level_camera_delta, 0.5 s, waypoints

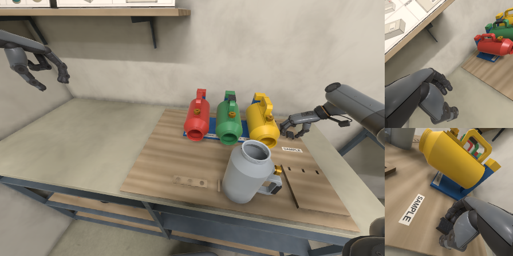R 496 459 477, 0 100 0, -92 0 40, 40, tips 16 18 124, 26 75 124, 6 75 125, -13 40 67. L -405 149 372, 0 100 0, -34 0 -94, 39, tips 17 -19 123, 26 -74 124, 6 -75 124, -13 -40 67. Base. Head -5 41. Camera 488, 0 66 75, 100 0 0

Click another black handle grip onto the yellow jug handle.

R500500500500501500488t500507500i500494500m500493500r500500500 L500500500500501501501t500500500i500500500m500500500r500500499 B500500500 E505501
